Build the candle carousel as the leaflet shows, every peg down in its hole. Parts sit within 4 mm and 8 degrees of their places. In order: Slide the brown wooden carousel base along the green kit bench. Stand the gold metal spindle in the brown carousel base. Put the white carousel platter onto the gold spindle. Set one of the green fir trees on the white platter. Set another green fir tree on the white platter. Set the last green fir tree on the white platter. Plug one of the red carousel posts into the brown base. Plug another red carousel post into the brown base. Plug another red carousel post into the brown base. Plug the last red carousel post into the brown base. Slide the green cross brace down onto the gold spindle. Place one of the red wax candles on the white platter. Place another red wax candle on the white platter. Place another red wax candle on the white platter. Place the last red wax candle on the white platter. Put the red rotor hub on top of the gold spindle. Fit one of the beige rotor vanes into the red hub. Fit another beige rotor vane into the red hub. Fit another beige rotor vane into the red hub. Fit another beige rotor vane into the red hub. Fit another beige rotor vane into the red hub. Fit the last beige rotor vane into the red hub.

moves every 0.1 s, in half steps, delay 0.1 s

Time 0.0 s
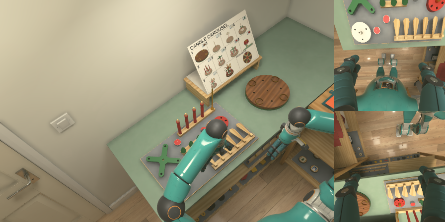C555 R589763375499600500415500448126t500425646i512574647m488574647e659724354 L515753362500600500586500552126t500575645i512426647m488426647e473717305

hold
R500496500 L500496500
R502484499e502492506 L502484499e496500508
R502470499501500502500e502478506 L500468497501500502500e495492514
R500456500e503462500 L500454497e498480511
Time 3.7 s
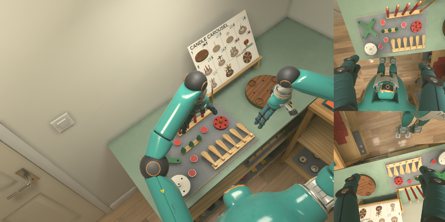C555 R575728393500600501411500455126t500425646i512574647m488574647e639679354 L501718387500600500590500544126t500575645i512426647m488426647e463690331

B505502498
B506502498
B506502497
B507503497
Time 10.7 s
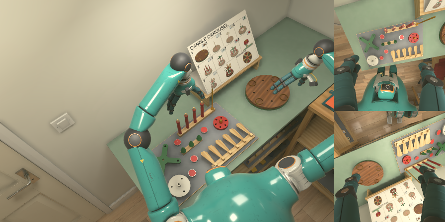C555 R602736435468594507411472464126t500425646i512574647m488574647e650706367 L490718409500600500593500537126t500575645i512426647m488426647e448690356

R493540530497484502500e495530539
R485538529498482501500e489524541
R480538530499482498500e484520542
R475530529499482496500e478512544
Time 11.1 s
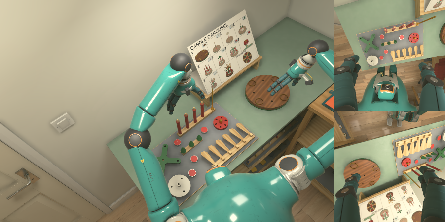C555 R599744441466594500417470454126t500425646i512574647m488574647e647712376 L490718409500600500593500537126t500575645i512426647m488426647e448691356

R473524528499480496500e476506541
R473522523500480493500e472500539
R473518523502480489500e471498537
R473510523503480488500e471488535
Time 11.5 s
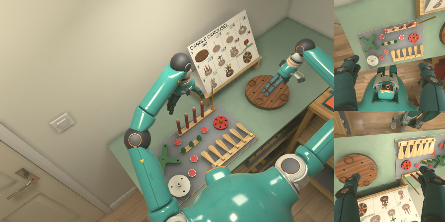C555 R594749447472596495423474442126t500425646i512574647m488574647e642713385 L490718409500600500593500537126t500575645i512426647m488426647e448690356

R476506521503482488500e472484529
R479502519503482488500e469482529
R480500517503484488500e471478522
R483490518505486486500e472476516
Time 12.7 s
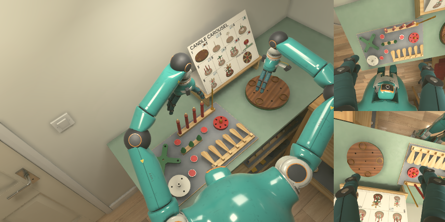C555 R587745455498600499438498422126t500425646i512574647m488574647e626700394 L490718409500600500593500537126t500575645i512426647m488426647e448691356

R501490504502498496500e494490499
R500498500500498497500
hold
hold
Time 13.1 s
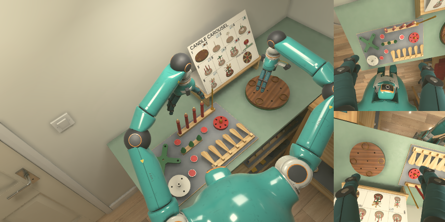C555 R587744456500600500439500421126t500425646i512574647m488574647e625699394 L490718409500600500593500537126t500575645i512426647m488426647e448690356

R500498500
hold
R501508502498496501500t500506500i500494500m500494500
R502532506495482504500t500512500i500488500m500488500
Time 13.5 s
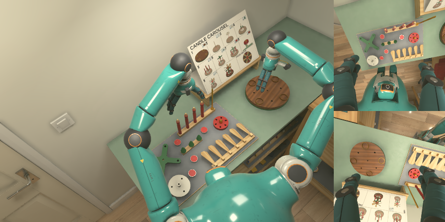C555 R587745456500600500440499420126t500427646i512572647m488572647e625699394 L490718409500600500593500537126t500575645i512426647m488426647e448690356

R504558509489464506500t500511500i500489500m500489500
R504584512485448506500t500509499i500490499m500490499
R505600514480436507500t500507500i500489500m500489500
R504602515478432507500t500506500i500489500m500489500e467540540
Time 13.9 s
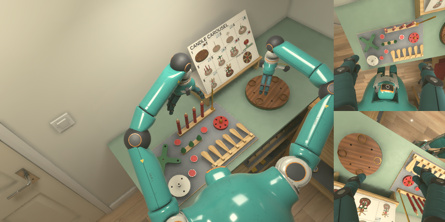C555 R588761458497599489472489405100t500440646i512557647m488557647e623706399 L490718409500600500593500537126t500575645i512426647m488426647e448690356

R505600514478436504500t500506500i500488500m500488500e460538540
R503594510484448502500t500507500i500489500m500489500e464538535
R503592508490462500500t500507500i500489500m500489500e473540528
R502590506496480501500t500508500i500495500m500495500e485538519
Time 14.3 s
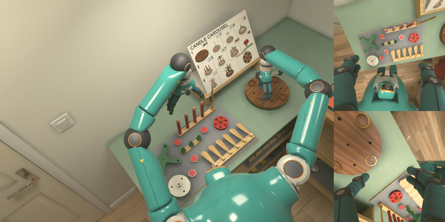C555 R589781461503597477510477403078t500448646i512543647m488543647e616714407 L490718409500600500593500537126t500575645i512426647m488426647e448690356

R501590502t500509500i500495500m500495500e492538513
R500570500t500509500e498528507
R498544501t500498500i500499500m500499500
R500522500t500505499i500493499m500493499
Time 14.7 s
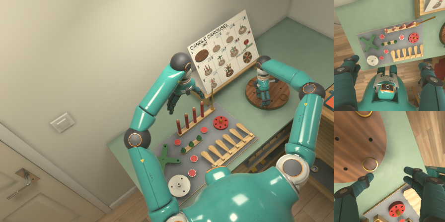C555 R589796461503597476512476404066t500456646i512539647m488539647e614720409 L490718409500600500593500537126t500575645i512426647m488426647e448690356

R500506500t500504500i500499500m500499500
Rt500504500
Rt500502500
R503504500
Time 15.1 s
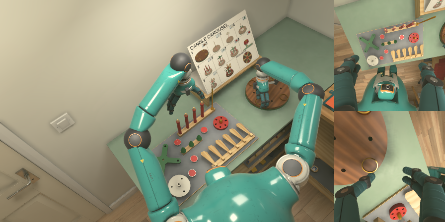C555 R589797461503597476512476404061t500460646i512538647m488538647e614721409 L490718409500600500593500537126t500575645i512426647m488426647e448690356

R508518501t500501500
R513532500
R512536499
R509532498
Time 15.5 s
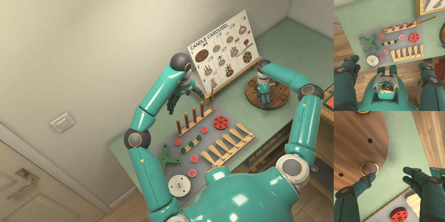C555 R591803461503597476512476404060t500461646i512538647m488538647e615724409 L490718409500600500593500537126t500575645i512426647m488426647e448690356

R503526498
R498518497
R494508492
R490504487
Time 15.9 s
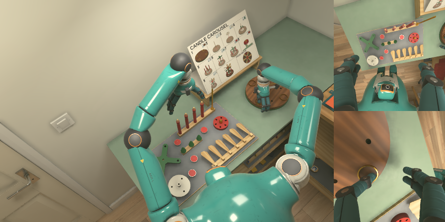C555 R591806460503597477512476404060t500461646i512538647m488538647e615725409 L490718409500600500593500537126t500575645i512426647m488426647e448690356

R491502484
R490502483
R485504476
R479504469t500503500
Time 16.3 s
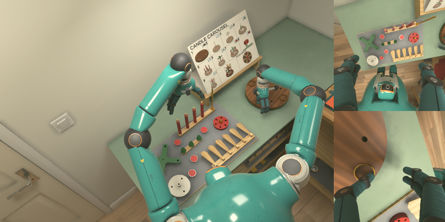C555 R589806458504597478511477403065t500456646i512538647m488538647e617724408 L490718409500600500593500537126t500575645i512426647m488426647e448690356

R469504456t500506500e508484494
R462504446t500509500
R460504440t500511500
R462502441t500511500
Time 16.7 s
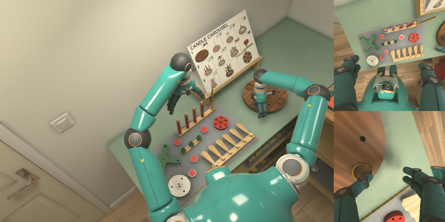C555 R583806449504597478511478403065t500456645i512538647m488538647e620720406 L490718409500600500593500537126t500575645i512426647m488426647e448690356

R464502442t500511500
R463502445t500510500
R466502448t500510499
R467502453
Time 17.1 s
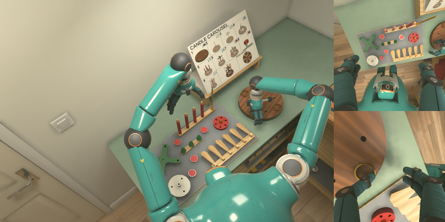C555 R576806439504597478511477403061t500460646i512538647m488538647e622719404 L490718409500600500593500537126t500575645i512426647m488426647e448690356

R471502459
R481500472e496492501
R496500491
R505502504t500503500
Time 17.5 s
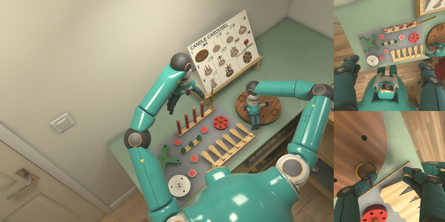C555 R573806434503597477512477403056t500465645i512538647m488538647e621717404 L490718409500600500593500537126t500575645i512426647m488426647e448690356

R506504505t500502500
Rt500499500
Rt500498500
Rt500497501
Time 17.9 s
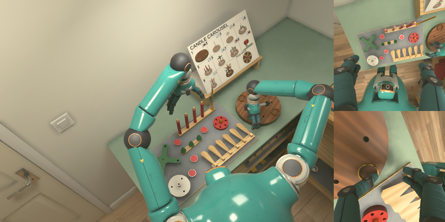C555 R574807435503597476512476404055t500466645i512538647m488538647e621718405 L490718409500600500593500537126t500575645i512426647m488426647e448690356

R500494500t500500501i500494500m500494500
R498472501t500500501i500488500m500488500
R498448501i500488500m500488500
R497428502i500488500m500488500
R494418505t500502500i500495500m500495500
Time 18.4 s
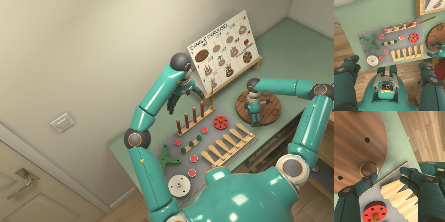C555 R573799435503597476512476404045t500465646i512527647m488527647e623715403 L490718409500600500593500537126t500575645i512426647m488426647e448690356

R483416510t500507499i500498499m500498499e491468494
R472420519502508499500t500506500i500495500m500495500
R459434526507530500500t500512500
R447448530509550498500t500512500i500495500m500495500
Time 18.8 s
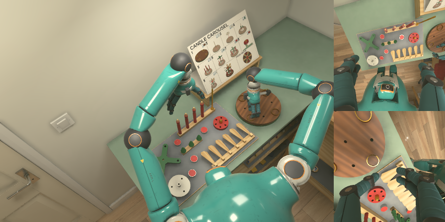C555 R569781438502597477507477403034t500471646i512521647m488521647e620709402 L490718409500600500593500537126t500575645i512426647m488426647e448690356

R433454538512558499500t500503499
R423456544512560499500t500501500e446476518
R417458546512560496500t500502500e435474520
R417458546511560494500t500507499i500496499m500496499e427476520
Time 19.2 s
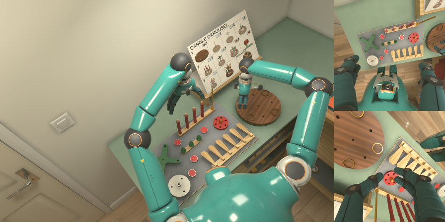C555 R554771446495599485466484407023t500478646i512518647m488518647e609704406 L490718409500600500593500537126t500575645i512426647m488426647e448690356

R418460547511560494500t500501500i500499500m500499500e420482520
R418458547511558494500t500501500i500499500m500499500e414482515
R417458546510558493500i500501500m500501500e403484511
R418462544508560491500e392490509
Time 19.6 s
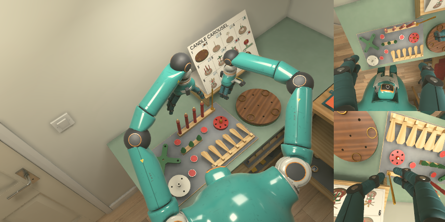C555 R536762456495600494429492430018t500481645i512516646m488516646e590700409 L490717409500600500593500537126t500575645i512426647m488426647e448690356

R426468541508558491500
R439476536508550491500
R461500525504530495500
R480518513
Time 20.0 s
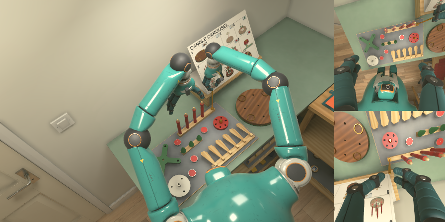C555 R522756465500600500408500462018t500482645i512517646m488517646e570702410 L490718409500600500593500537126t500575645i512426647m488426647e448690356

R492516506
hold
hold
R507516500
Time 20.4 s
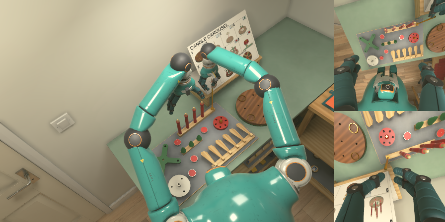C555 R520759466500600500407500464018t500482645i512517646m488517646e569703410 L490718409500600500593500537126t500575645i512426647m488426647e448690356

R516534501501498502500
R514552502
R506562501e510516507
R499566498
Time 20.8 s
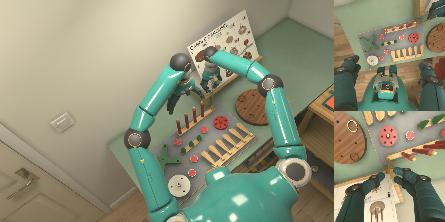C555 R522767466499600500407500463018t500482645i512517646m488517646e573706412 L490718409500600500593500537126t500575645i512426647m488426647e448690356

R499560498
R500548500
R500534500
R500516500
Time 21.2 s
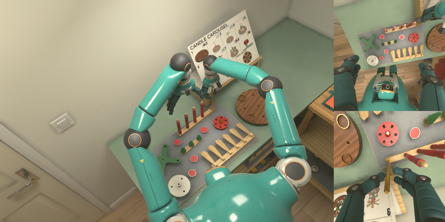C555 R522778466500600500407500463018t500482645i512517646m488517646e574710413 L490718409500600500593500537126t500575645i512426647m488426647e448690356

hold
hold
R500500500
Rt500503501i500497500m500504500
hold
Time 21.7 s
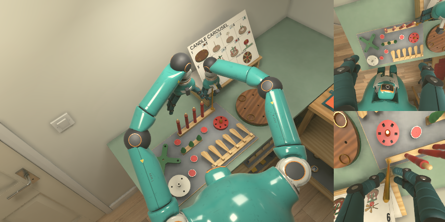C555 R522780466500600500407500463018t500482646i512517646m488518646e574711414 L490718409500600500593500537126t500575645i512426647m488426647e448690356

Rt500503501i500497501
Rt500505500i500497501
Rt500506499i500496500
Rt500505499i500495499
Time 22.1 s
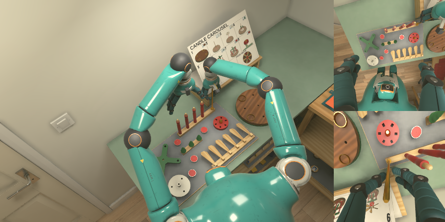C555 R522780466500600500407500463012t500488646i512513647m488521646e574711414 L490718409500600500593500537126t500575645i512426647m488426647e448690356

Ri500495498
Ri500495499
Rt500502500i500495499
Rt500503499
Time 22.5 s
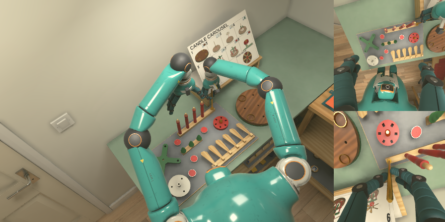C555 R522780466500600500407500463008t500490646i512509646m488521646e574711414 L490718409500600500593500537126t500575645i512426647m488426647e448690356

Rt500504499i500495498
Rt500505498i500494497
Rt500506498
R500498500i500493497
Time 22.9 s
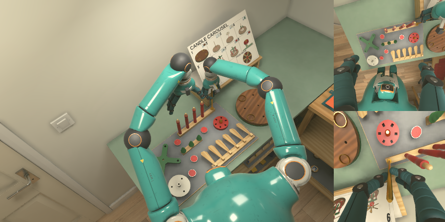C555 R522780466500600500407500463007t500491646i512508646m488521646e574711414 L490718409500600500593500537126t500575645i512426647m488426647e448690356

R500486500
R500470500
R500458500
R502452499
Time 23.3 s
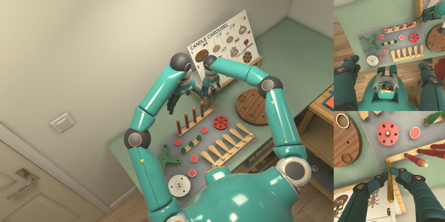C555 R522774466500600500407500463007t500491646i512508646m488521646e574709413 L490718409500600500593500537126t500575645i512426647m488426647e448690356

R506456501e498476491
R511466502500502500500
R520482500
R530494500499504498500
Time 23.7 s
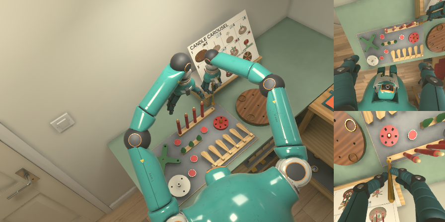C555 R524767466499600500407500464007t500491646i512508646m488521646e575705412 L490718409500600500593500537126t500575645i512426647m488426647e448690356

R544500502499506498500
R557500502500508500500
R571500501500512500500
R581498501500512500500e567488489
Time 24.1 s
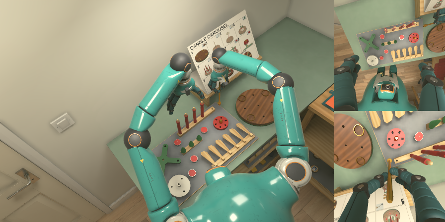C555 R536767466500600500405500470007t500491646i512508646m488521646e586703411 L490718409500600500593500537126t500575645i512426647m488426647e448690356

R592498503500514500500e572488486
R600500502500514500500e574490482
R602504503500516500500
R602510503499516498500
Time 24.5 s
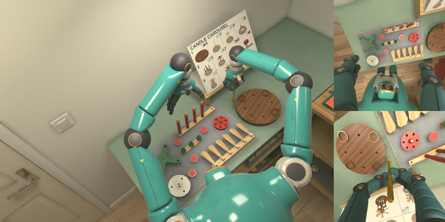C555 R557767467499600501402500480007t500491646i512508646m488521646e601701407 L490718409500600500593500537126t500575645i512426647m488426647e448690356

R600516502499514498500
R594514501500512500500
R584512502500512500500e547502479
R573514500499512498500
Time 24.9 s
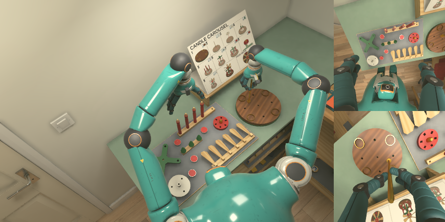C555 R577771467500600500401500490007t500491646i512508646m488521646e614703403 L490718409500600500593500537126t500575645i512426647m488426647e448690356

R558512501500510500500
R548514501500506500500
R534512502500504500500
R524512502500504500500
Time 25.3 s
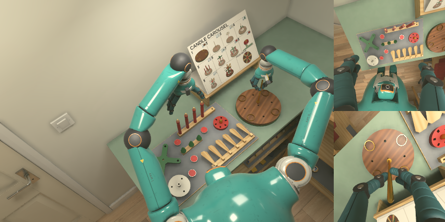C555 R588774467500600500400500495007t500491646i512508646m488521646e619705401 L490718409500600500593500537126t500575645i512426647m488426647e448690356

R514508502
R507504500
R503502500
hold
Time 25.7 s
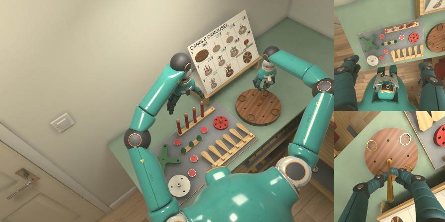C555 R590775467500600500400500496007t500491646i512508646m488521646e621706401 L490718409500600500593500537126t500575645i512426647m488426647e448690356

R500500500
hold
hold
hold
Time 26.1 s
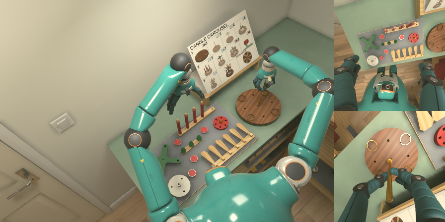C555 R590775467500600500400500496007t500491646i512508646m488521646e621706401 L490718409500600500593500537126t500575645i512426647m488426647e448690356

hold
hold
hold
hold
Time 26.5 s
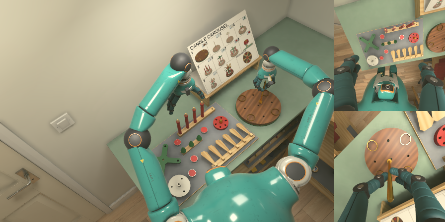C555 R590775467500600500400500496007t500491646i512508646m488521646e621706401 L490718409500600500593500537126t500575645i512426647m488426647e448690356

hold
hold
hold
hold
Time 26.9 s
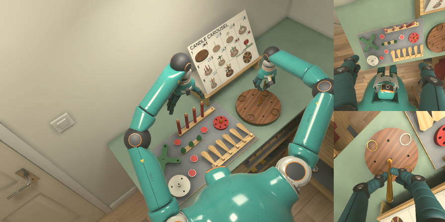C555 R590775467500600500400500496007t500491646i512508646m488521646e621706401 L490718409500600500593500537126t500575645i512426647m488426647e448690356

hold
hold
hold
hold
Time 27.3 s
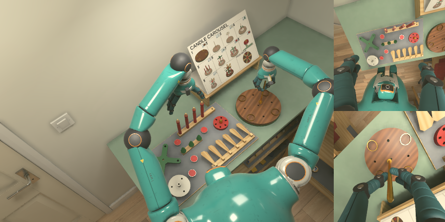C555 R590775467500600500400500496007t500491646i512508646m488521646e621706401 L490718409500600500593500537126t500575645i512426647m488426647e448690356

hold
R499500498
R496500498
R496498498
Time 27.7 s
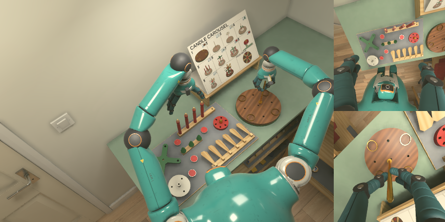C555 R590776467500600500400500496007t500491646i512508646m488521646e621706401 L490718409500600500593500537126t500575645i512426647m488426647e448690356

R493498498
R493502498
R493506498
R496508498
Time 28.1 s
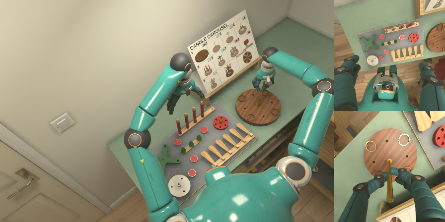C555 R588776467500600500400500496007t500491646i512508646m488521646e620706401 L490718409500600500593500537126t500575645i512426647m488426647e448690356

R496508498
hold
hold
hold
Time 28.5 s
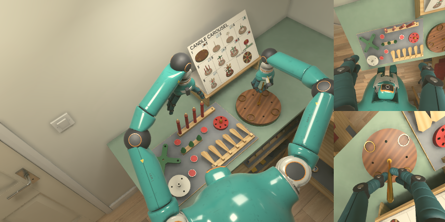C555 R588777466500600500400500496007t500491646i512508646m488521646e620706401 L490718409500600500593500537126t500575645i512426647m488426647e448690356

hold
hold
hold
hold
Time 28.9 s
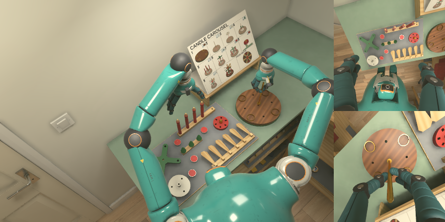C555 R588777467500600500400500496007t500491646i512508646m488521646e620706401 L490718409500600500593500537126t500575645i512426647m488426647e448690356

hold
hold
hold
hold
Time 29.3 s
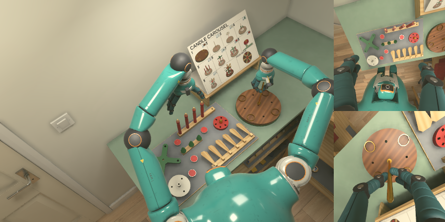C555 R588777467500600500400500496007t500491646i512508646m488521646e620706401 L490718409500600500593500537126t500575645i512426647m488426647e448690356

hold
hold
R500498500
R500496500
hold
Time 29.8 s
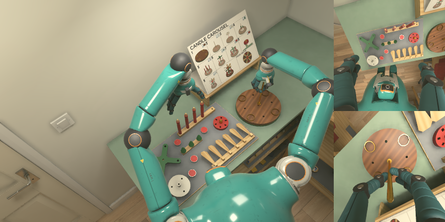C555 R588777467500600500400500496007t500491646i512508646m488521646e620706401 L490718409500600500593500537126t500575645i512426647m488426647e448690356

R500496500
hold
R500500500
R499506498
